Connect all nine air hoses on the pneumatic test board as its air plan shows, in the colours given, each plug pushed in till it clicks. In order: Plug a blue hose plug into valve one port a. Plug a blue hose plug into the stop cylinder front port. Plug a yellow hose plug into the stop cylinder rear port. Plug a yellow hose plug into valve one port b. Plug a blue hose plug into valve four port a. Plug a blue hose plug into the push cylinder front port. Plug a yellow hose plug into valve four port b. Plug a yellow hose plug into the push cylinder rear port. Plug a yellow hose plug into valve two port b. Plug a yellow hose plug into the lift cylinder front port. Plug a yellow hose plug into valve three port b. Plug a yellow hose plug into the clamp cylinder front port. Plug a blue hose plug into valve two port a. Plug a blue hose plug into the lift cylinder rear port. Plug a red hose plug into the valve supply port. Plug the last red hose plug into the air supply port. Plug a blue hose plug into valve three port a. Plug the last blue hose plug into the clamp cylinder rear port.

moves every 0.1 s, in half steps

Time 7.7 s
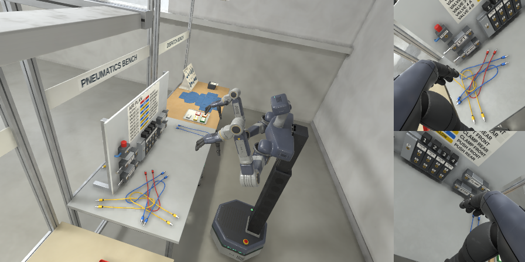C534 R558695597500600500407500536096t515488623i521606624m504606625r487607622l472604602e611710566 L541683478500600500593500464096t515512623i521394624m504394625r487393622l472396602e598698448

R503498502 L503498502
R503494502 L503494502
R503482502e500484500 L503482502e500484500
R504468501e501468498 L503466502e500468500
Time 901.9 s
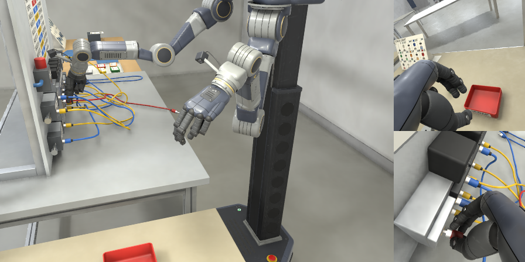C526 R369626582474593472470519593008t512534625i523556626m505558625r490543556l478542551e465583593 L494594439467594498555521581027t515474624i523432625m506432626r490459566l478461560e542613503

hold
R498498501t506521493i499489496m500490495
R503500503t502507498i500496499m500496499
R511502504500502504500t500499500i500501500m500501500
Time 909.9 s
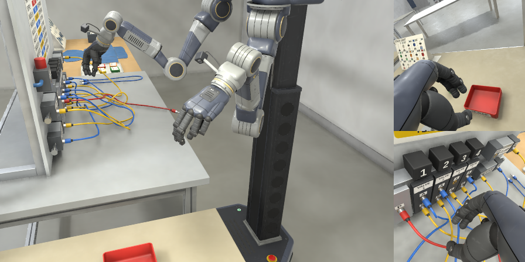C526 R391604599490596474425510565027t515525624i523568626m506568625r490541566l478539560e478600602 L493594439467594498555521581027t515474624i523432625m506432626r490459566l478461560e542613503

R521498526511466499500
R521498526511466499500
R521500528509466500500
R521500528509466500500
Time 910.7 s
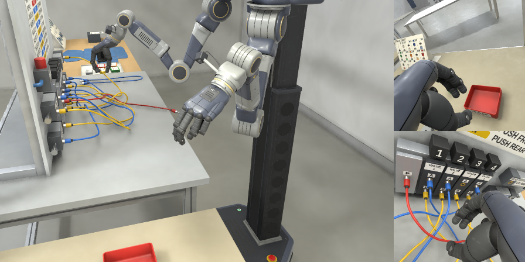C526 R400604611499599487402502520027t515525624i523568626m506568625r490541566l478539560e482605611 L493594439467594498555521581027t515474624i523432625m506432626r490459566l478461560e542613503

R521500526508468503500
R514498516505480502500
hold
hold
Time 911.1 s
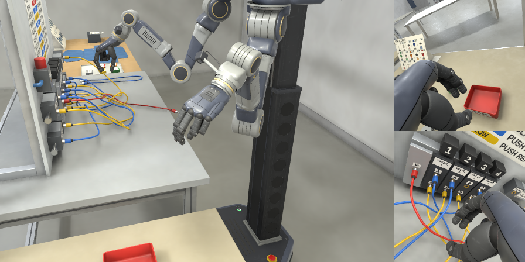C526 R403604614500600491400500504027t515525624i523568626m506568625r490541566l478539560e484606614 L493594439467594498555521581027t515474624i523432625m506432626r490459566l478461560e542613503

hold
B497501500
B488504500
B476508500
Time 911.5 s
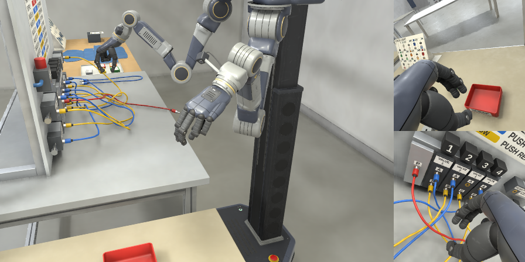C526 R405604614500600491400501505027t515525624i523568626m506568625r490541566l478539560e486606614 L495594439468595498555521581027t515474624i523432625m506432626r490459566l478461560e544613503

B464512500
B454516500
B446518499
B442519499
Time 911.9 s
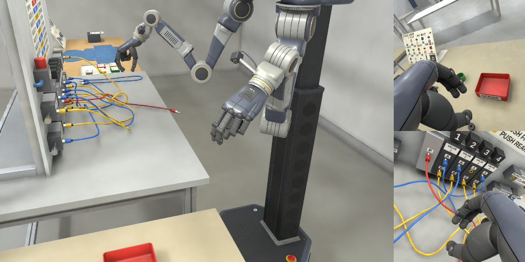C526 R429603614500600491400500505027t515525624i523568626m506568625r490541566l478539560e506607614 L519594439467594498555521581027t515474624i523432625m506432626r490459566l478461560e564613503

R498500501 B441520500
B444519500
B449517500
B456515500
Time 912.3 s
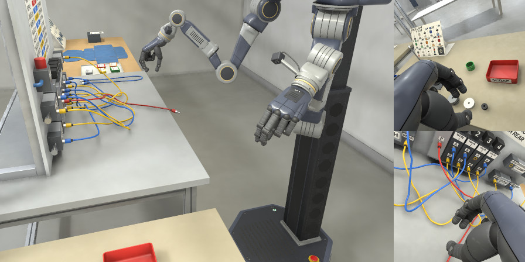C526 R454603614500600491400500505027t515525624i523568626m506568625r490541566l478539560e532606613 L545594439467594498555521581027t515474624i523432625m506432626r490459566l478461560e590613502

B466512500
B478507500
B491503500
R493506503500500500500
